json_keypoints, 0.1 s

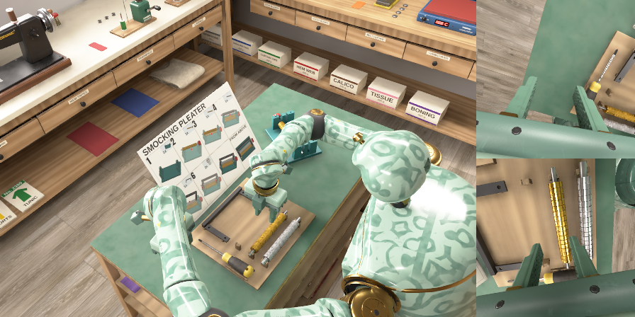R 429 -1 116, 0 -1 -100, -100 8 0, 38. L 542 260 184, 0 0 -100, 0 -100 0, 52. Base. Camera 107 659 1097, 37 -60 -71, -87 -49 -4
{"right": {"points": [429.6, 0.3, 236.3, 458.4, -3.2, 116.3, 400.5, 1.6, 116.3]}, "left": {"points": [542.3, 259.9, 303.6, 542.1, 223.8, 183.7, 542.1, 295.9, 183.6]}, "base": [0.0, 0.0, 0.000]}

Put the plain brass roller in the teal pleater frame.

{"right": {"points": [421.9, 27.6, 235.9, 450.5, 23.4, 115.9, 393.1, 31.7, 115.9]}, "left": {"points": [542.2, 259.7, 303.8, 542.2, 223.6, 183.8, 542.1, 295.8, 183.8]}}
